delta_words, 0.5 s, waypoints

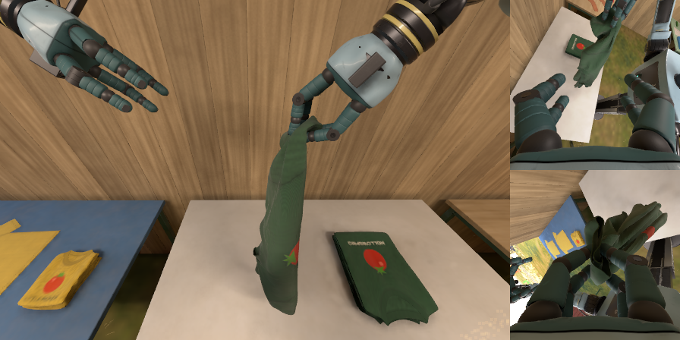R 80 121 265, -54 82 20, 70 57 -44, 0, tips 18 -2 132, 19 11 132, -19 8 132, -19 -8 132. L -172 71 278, 76 64 -7, 19 -32 -93, 80, tips 19 48 131, 19 -48 131, -19 -48 131, -19 49 131. Base. Head 0 38. Camera 852, 0 62 79, 100 0 0

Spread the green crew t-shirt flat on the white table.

R right 0 tipaway 0 open 1t500531477i500455464m500457462r500543462 L right 0 open 1t500500500i500500500m500500500r500501500 B500500500
